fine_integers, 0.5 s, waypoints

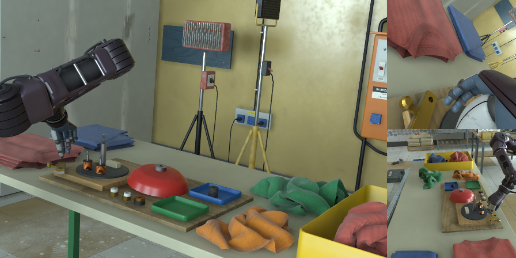R 453 57 91, 12 -14 -98, 85 52 3, 33, tips 13 17 105, 20 62 105, 5 62 105, -8 34 55, -18 33 50. Base. Camera -644 -1062 505, 84 51 -20, 53 -84 7
45289,5678,9137,14601,25833,-944,3255,1264,1694,10459,2033,6218,10542,489,6200,10512,-793,3369,5500,-1766,3250,4992,0,0,0

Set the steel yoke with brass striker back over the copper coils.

45473,6946,7494,11945,26609,-777,3329,1232,1643,10459,2034,6203,10541,566,6271,10513,-797,3383,5504,-1743,3250,4996,-29,-4,1
